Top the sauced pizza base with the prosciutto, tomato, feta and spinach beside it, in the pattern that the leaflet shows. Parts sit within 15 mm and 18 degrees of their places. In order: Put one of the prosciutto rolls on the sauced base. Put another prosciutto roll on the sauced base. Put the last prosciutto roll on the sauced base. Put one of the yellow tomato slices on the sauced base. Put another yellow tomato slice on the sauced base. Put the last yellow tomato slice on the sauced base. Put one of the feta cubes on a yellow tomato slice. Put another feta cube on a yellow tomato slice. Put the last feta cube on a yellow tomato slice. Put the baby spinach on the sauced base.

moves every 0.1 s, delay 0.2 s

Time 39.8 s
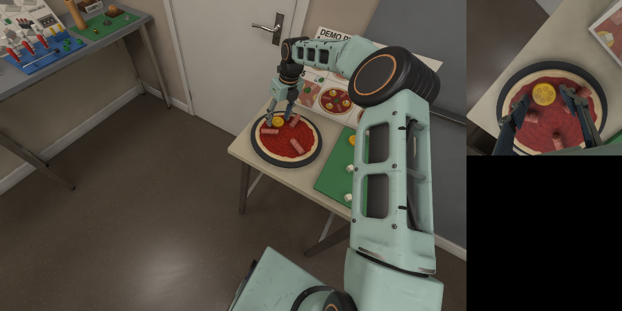C555 R548652401500600500592500540070e563552319

R531475491500499500500
R544483487e527486485
R554492484499499500500
R559498482499498500500
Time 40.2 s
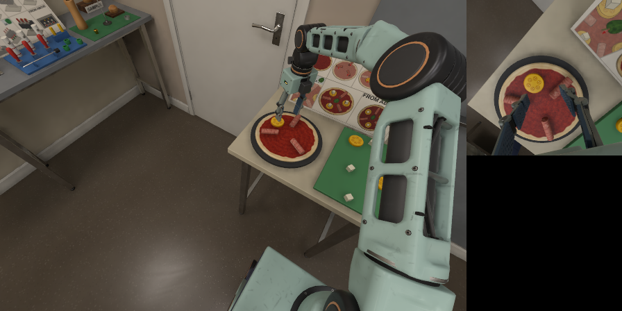C555 R561642397500600501591500541070e571545314

R559500483500498500500
R559500483500498500500
R559501482
R559503482500499500500
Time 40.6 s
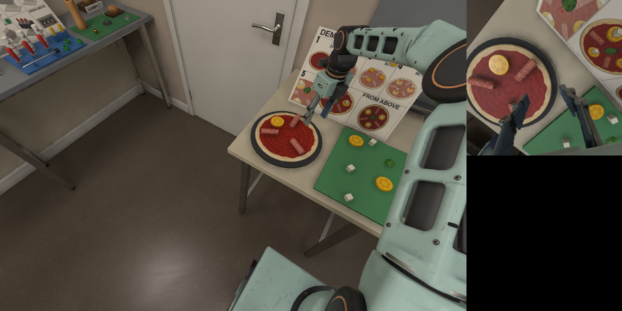C555 R586642389500600500590500543070e584542306

R558508483500499500500
R554513484500498500500
R550517485e524515491
R536514489e518513494
